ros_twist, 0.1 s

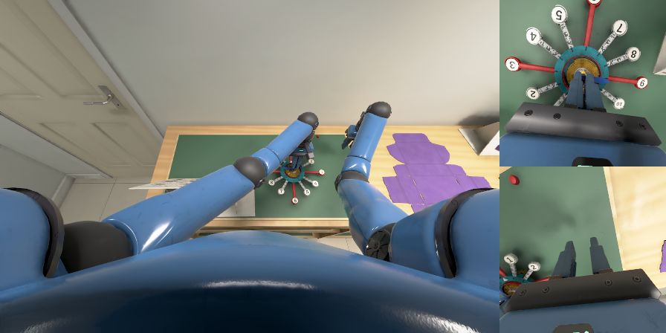R 573 -486 109, 0 0 -100, -17 -98 0, 28. L 470 -214 104, -29 1 -96, 4 100 0, 8. Base. Head 0 62. Camera 95 0 789, 47 0 -88, 0 -100 0

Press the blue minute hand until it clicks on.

right_twist: {linear: {x: 0.000, y: 0.000, z: 0.000}, angular: {x: 0.00, y: 0.00, z: 0.00}}
right_gripper: {position: 0.028}
left_twist: {linear: {x: -0.007, y: 0.008, z: -0.043}, angular: {x: 0.00, y: 0.00, z: 0.00}}
left_gripper: {position: 0.009}
cmd_vel: {linear: {x: 0.000, y: 0.000}, angular: {z: 0.00}}
head: {pan: 0.00, tilt: 0.00}
